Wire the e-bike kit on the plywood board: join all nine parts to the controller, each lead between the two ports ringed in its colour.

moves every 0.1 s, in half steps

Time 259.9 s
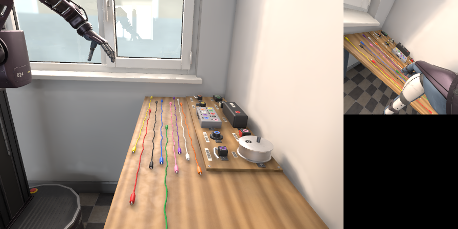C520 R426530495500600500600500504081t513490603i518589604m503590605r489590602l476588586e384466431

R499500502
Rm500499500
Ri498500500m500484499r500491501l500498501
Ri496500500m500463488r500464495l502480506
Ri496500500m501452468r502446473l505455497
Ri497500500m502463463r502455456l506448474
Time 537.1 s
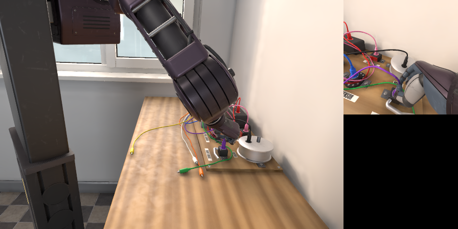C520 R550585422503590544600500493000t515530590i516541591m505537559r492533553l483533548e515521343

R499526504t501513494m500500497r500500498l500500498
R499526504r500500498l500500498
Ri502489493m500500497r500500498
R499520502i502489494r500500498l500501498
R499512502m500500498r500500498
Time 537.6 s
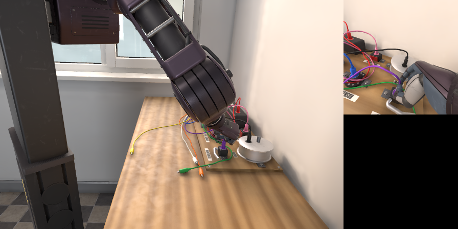C520 R550585422503589545600500493000t515529588i517541589m505537555r492533550l482533545e515521343

R499508502m500501498r500501498l500501498
R499508502
Rl500501499
Rr500501499
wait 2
R499512502r499501499
R502516501
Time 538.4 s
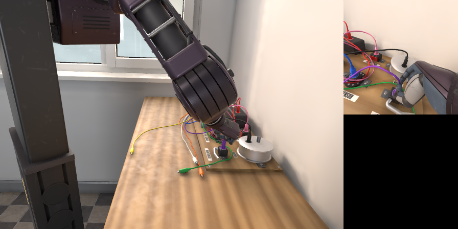C520 R550585422503590544600500493000t515529589i516541590m506538553r492535547l482535543e515521343

R501520503
R501526503r500501500
R501528503
R501532503
R503532503
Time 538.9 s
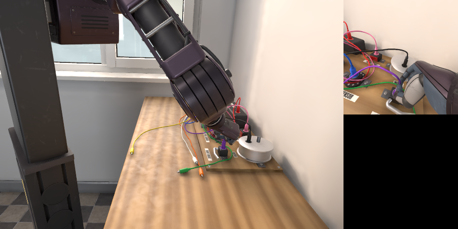C520 R550585422504589545600499493000t516529588i517541589m506538553r491536547l482535543e515522343

R503530503
hold
R499530504
hold
R500528500t500514497
hold
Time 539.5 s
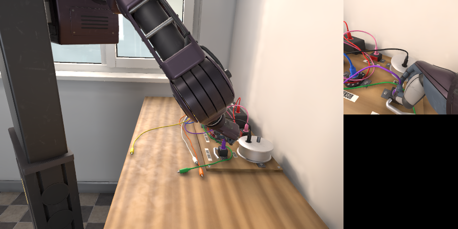C520 R550586423503589545600500493000t516528587i517540588m506538553r491536547l482535543e515522343

R499528502
R499518502
R500508500
R500508500
hold
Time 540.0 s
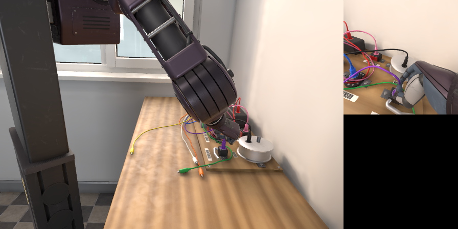C520 R550585422503590544600500493000t515529589i517540590m506538553r491536547l482535543e515521343

Rt501514495
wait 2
R502514501
R502518501
R502524501
R501528503
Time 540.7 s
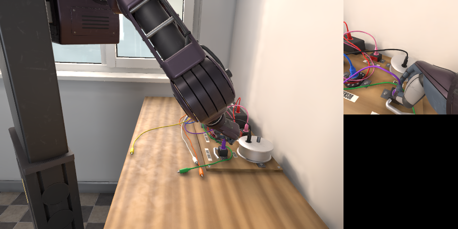C520 R550585422503589545600500493000t515529589i517540590m506538553r491536547l482535543e515521343

R501532503
R503536503e499510510
Re499510510
R504534501
R503534503
R501534504
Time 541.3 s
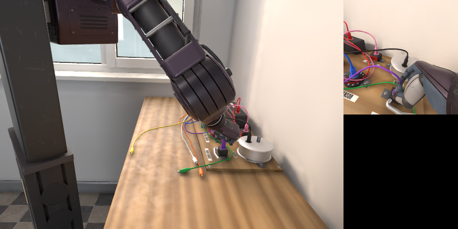C520 R550586423504589545600500493000t516528587i517540588m506538553r491536547l482535543e516521343

R499534502
R500534500
hold
R502530501
R502520501
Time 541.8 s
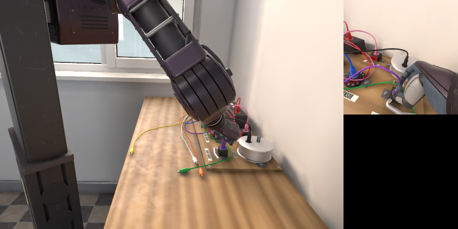C520 R550586423503589545600500493000t516528587i517540588m506538553r491536547l482535543e515521343

R503508499
R503506499
R500508500
hold
hold
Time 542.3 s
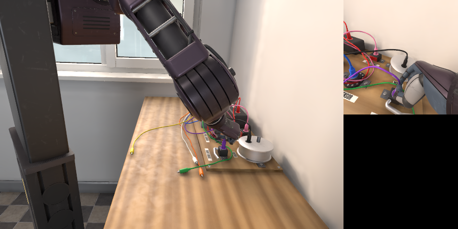C520 R550585422503590544600500493000t515529589i517540590m506538553r491536547l482535543e516521343

hold
R500506500t501512495i502491494
R500500500t500505498i500501498m500498503r500499503l500500502
Rt499497501i498511501m500500505r500498507l501498506
Rt499494501i498515501m500499506r500499505l500499504
R499504496t499492501i498515501
R497508489t499493501i499507500m500500502r500500502l500500501
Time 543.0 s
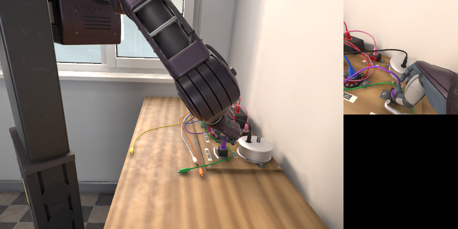C520 R550585422503590544600500493008t514524590i515554591m506536559r491535553l482534547e515521342

R496504478t500498500i500502500m500500504
R496498472l500500501
R498496474r500500501l500500501
R497498482t500501500r500500501
R497500491
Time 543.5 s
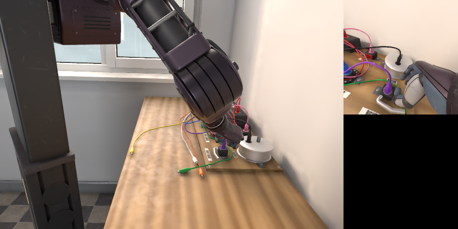C520 R550585416503590544600500493011t514522590i515556591m506536563r492534555l482533549e515517338

R499498496l501500501
hold
hold
hold
R498496506l500499500
R498492514
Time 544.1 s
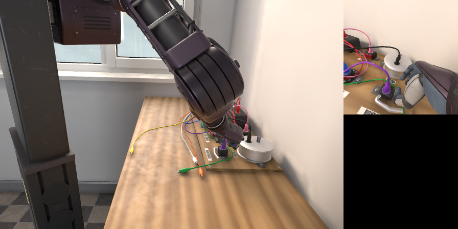C520 R550584416503590544600500493011t514523590i515556591m506536563r492534555l482533550e515517338

R499492525
R501498532
R501502530
R500502525
hold
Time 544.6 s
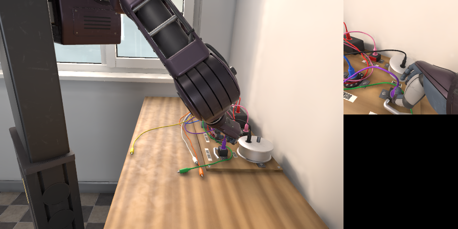C520 R550584422503590544600500493010t514523590i515556591m506536563r492534555l482532550e515520341

hold
R499500502
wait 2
Rt500504500i500495500
hold
Rt500504500
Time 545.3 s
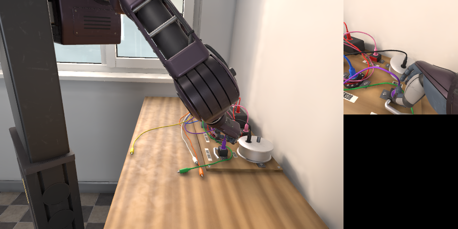C520 R550584422503590544600500493006t514526590i515552591m506536563r492534555l482532550e515521342

Ri500495500
hold
Rt500497500i501495500
Ri501495500
Ri501495500
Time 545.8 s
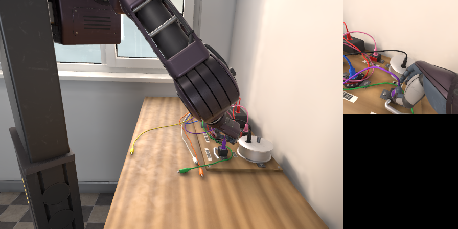C520 R550584422503590544600500493003t514525590i516546592m506536563r492534555l482532550e515521342

Ri500495500
Rt500499500i500495499
Rt500501500i500499500
Rt501505499i501497498m500500499
Rt500504500i500497499m499500500
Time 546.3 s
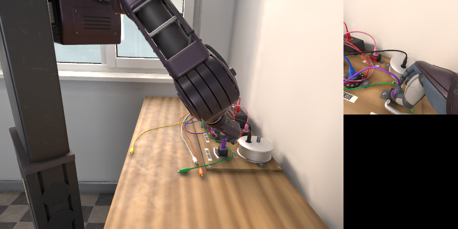C520 R550584422503590544600500493000t515527590i516541591m506536562r492534555l482532550e515521342

Rt500505500
Rt500505500
Rt500506500
Rt500506500
Rt500505497i501495496m500500499
Rt501509494i502490493m501500497r500500498l500501498
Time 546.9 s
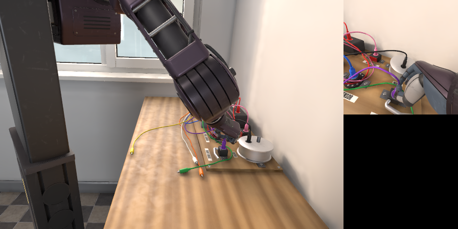C520 R550584422503590544600500493000t515530591i516542592m505536562r492534555l482532550e515521342

R499502502t501513492i503487490l501500498
R497504503t501513493m500500497r500500498
R496508505m500500497r500500498l501500498
R496514505r500500498
R499518504m500500497r500500498l500500498
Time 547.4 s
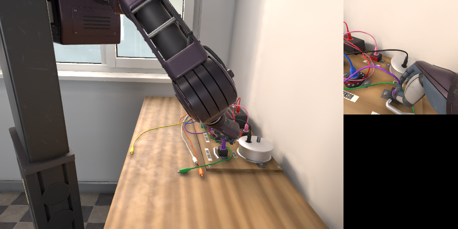C520 R550585422503590544600500493000t515530590i516541591m505536558r492534552l483533547e515521343

R499522504r500500498l500500498
R499524504m500500497r500500498
R499524504r500500498l500500498
Ri502488493m500500498r500500498l500501498
R499514502m500501498r500501498
R497506501e504496499
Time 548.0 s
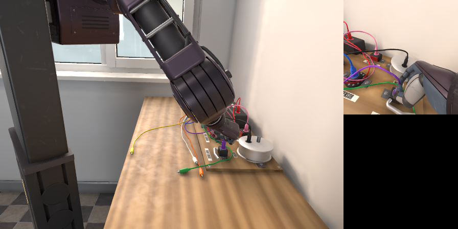C520 R550585423503590544600500493000t515529589i517541590m505537554r492534549l482534544e515522343

R499506502r500501499l500501499
hold
Rr500501499
R497508501l500501500
hold
hold
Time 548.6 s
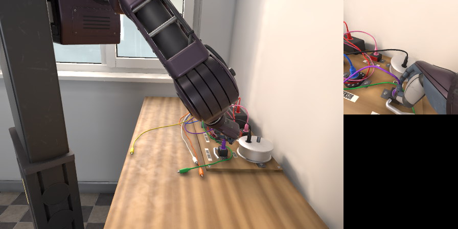C520 R550585422503590544600500493000t515529590i517541591m505537553r492536547l482535543e516521343

R499512502
R499518504
R499522504
R499526504
R501530504
hold
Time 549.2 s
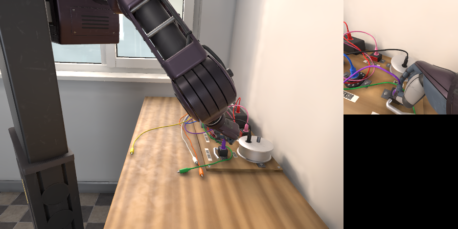C520 R550585423504589545600499493000t515529588i517540589m505537553r492536547l482535543e515521343

R501530503
Ri502489494
R498528506
R496528505
R497528501
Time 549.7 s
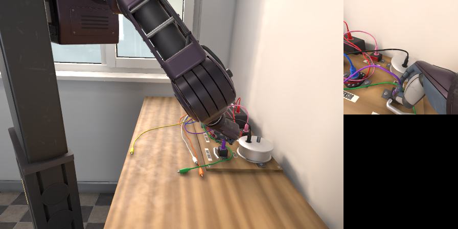C520 R550585423504589545600499493000t515528588i517540589m505537553r492536547l482535543e515522343

hold
hold
R499522502
R499512502
R497506501
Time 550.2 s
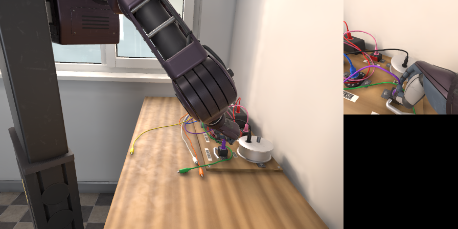C520 R550585423503590544600500493000t515529589i517540590m505537553r492536547l482535543e515521343

hold
hold
hold
R499514502
R501518503
R501524503
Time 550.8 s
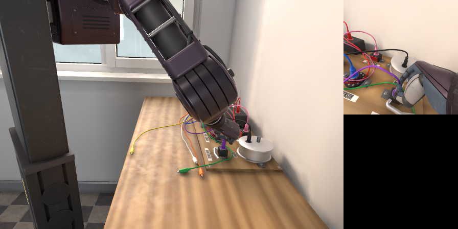C520 R550585422503590544600500493000t515529589i516541590m505537553r492536547l482535543e515521343

R501528503
R501532503
R501536504
R501536503
R501534503
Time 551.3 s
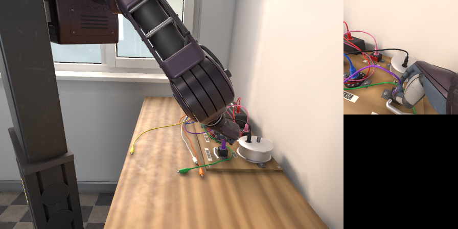C520 R550585423504589545600499493000t516528587i517540588m505537553r492536547l482535543e515522343

R501534504
R498534506
R497534503
R497534501
hold
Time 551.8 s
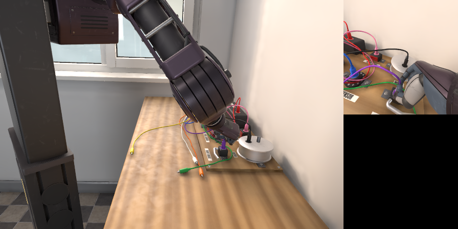C520 R550586423504589545600499493000t516528587i517540588m505537553r492536547l482535543e515522343

R499530502
R499520502
R500508500
R500506500
hold
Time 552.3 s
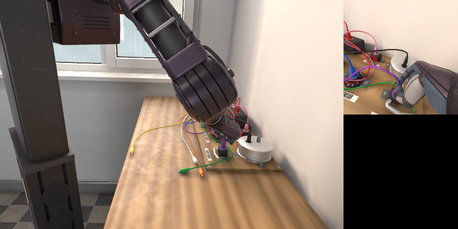C520 R550585422503590544600500493000t515529589i517540590m505537553r492536547l482535543e515521343

hold
hold
R499506502t501512496i502491494m500500501
R499500502t500505498i500500498m500499504r500499502l501499503
Rt499497501i498511501m500499508r500498506l501498505
Rt499493501i498515501m500500506r500498507l501498506
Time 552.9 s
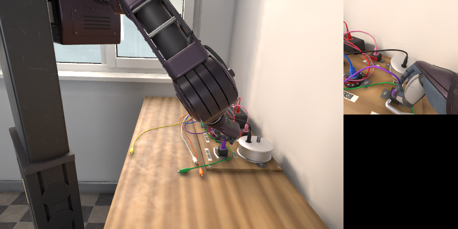C520 R550585422503590544600500493000t515530589i516543590m506536556r492535549l482534545e515521342

R499506496t499492501i498515501m500500503
R497508489t500493501i499508501m500500502r499501503l500499503
R497504476t500498500i500502500m500500503r500500502
R497498470r500500501l500500501
R498496474t500501500e507476479
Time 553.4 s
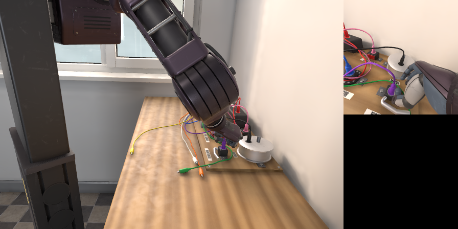C520 R550585418503590544600500493012t514522590i514557592m505536562r492534555l482533550e514519340

R497496482
R499498491
R497500495
hold
hold
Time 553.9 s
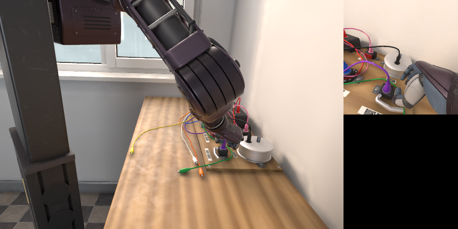C520 R549585415503590544600500493011t514523590i515556591m505537562r492534555l482533550e515517338

hold
R493494496
R486484491
R478462485
R476440482
R480412483
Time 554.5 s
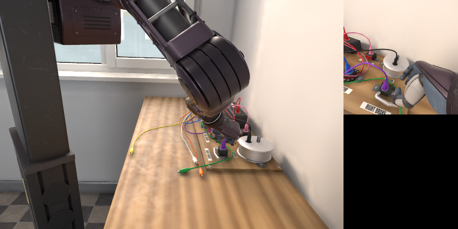C520 R546578413503590544600500493011t514523590i515556591m505537562r492534555l482533550e516512334

R487392489
R492384498
R495390503
R497416503
R499442502
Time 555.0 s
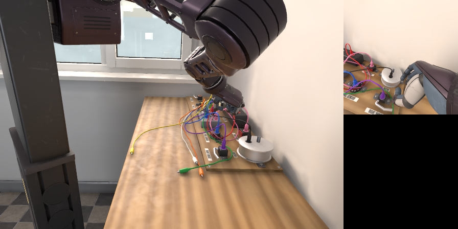C520 R544553411503590544600500493011t514523590i515556591m505537562r492534555l482533550e522495329

R499470502
hold
hold
hold
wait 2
R499502502497498501500
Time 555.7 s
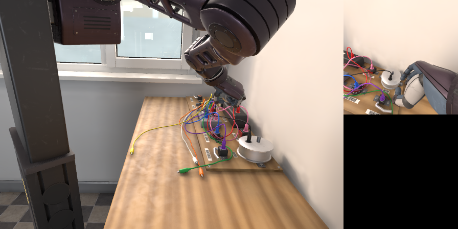C520 R544550411503590544600500493011t514523590i515556591m505537562r492534555l482533550e523492329

R496508499493496502500
R493514496488490505500
R490522491481486507500
R485528487474480509500
R482534484469474511500
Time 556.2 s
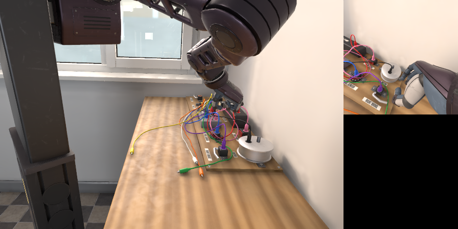C520 R542555408494595530600505504011t514523590i515556591m505537562r492534555l482533550e524492329

R477538480466466515500
R472540475464460520500
R469538473463454524500
R465536472464450527500
R461534471466444529500
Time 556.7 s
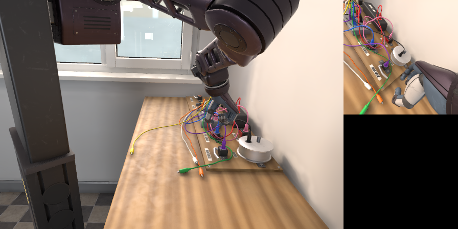C520 R534564400472596496590528534011t514523590i515556591m505537562r492534555l482533550e525491330

R458528472471440531500e510494507
R458522474479434535500e512490508
R460514479487432536500e512488508
R462508482492434537500
R464500487501434536500
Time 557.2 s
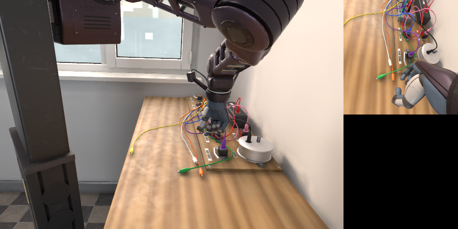C520 R524568393458583463549555568011t514523590i515556591m505537562r492534555l482533550e528490332

R468496494510436537500
R473492500519438533500e508494507
R477488505526442531500e510492507
R484484510531446527500e510490507
R489484515535452523500e508494507
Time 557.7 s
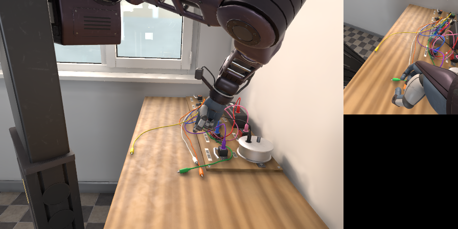C520 R519566393457579457500548588011t514523590i515556591m505537562r492534555l482533550e529489334

R492484518536458518500e506496506
R495484522538464514500e505498506
R500484521538470512500e505494504
R504484522535476509500
R506486521532480506500
